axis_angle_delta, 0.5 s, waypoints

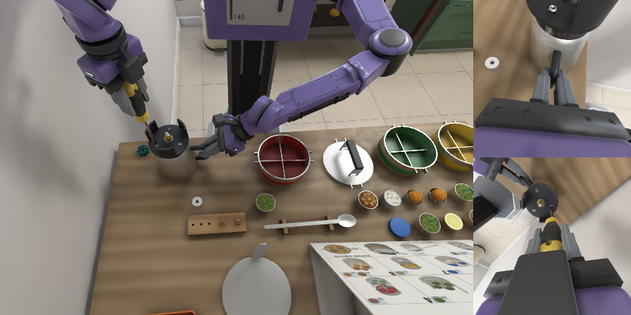R 551 -266 291, 0 0 -100, 88 -47 0, 33. L 522 -150 62, 10 -76 -64, -99 -13 0, 14. Base. Camera 895 -59 674, -50 0 -87, -2 100 1

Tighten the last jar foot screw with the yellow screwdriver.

right position: 0.1 -0.1 -0.6; rotation: 0.00 0.00 1.00 13.5; gripper: 2.3
left position: 0.0 0.0 -0.1; rotation: -0.49 0.11 -0.86 0.5; gripper: 0.0
base: 0.0 0.0 0.0
